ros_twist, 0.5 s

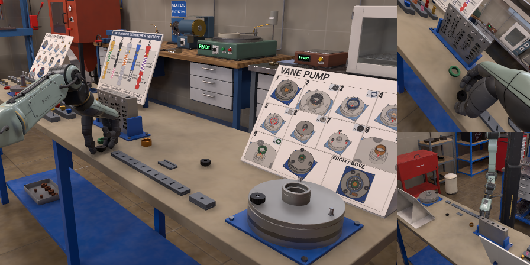R 152 494 19, 0 0 -100, 40 92 0, 42, tips 19 25 148, 31 87 150, 8 87 150, -13 49 80. Base. Camera 622 -575 430, -14 94 -31, 99 15 0

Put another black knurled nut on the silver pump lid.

twist: {linear: {x: 0.000, y: 0.000, z: 0.000}, angular: {x: 0.00, y: 0.00, z: 0.00}}
gripper: {position: 0.029}
thumb: {thumb_x: 0.000, thumb_y: 0.012, thumb_z: 0.000}
index: {index_x: 0.000, index_y: -0.021, index_z: 0.000}
middle: {middle_x: 0.000, middle_y: -0.016, middle_z: 0.000}
ring: {ring_x: 0.000, ring_y: 0.000, ring_z: 0.000}
cmd_vel: {linear: {x: 0.000, y: 0.000}, angular: {z: 0.000}}
